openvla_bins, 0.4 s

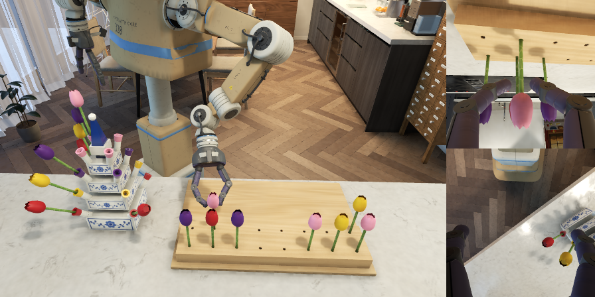R -439 -244 1004, 0 82 58, 73 39 -56, 126, tips 0 -74 146, 0 74 147. L -29 142 811, 9 97 -22, 99 -7 11, 23, tips 0 20 146, 0 -19 147. Base. Camera 714, 0 -82 -57

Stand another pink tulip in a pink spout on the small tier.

128 128 128 128 128 128 255 128 128 128 128 128 128 131 146 124 127 128 126 46 128 128 128 128 128 128 128 128 128
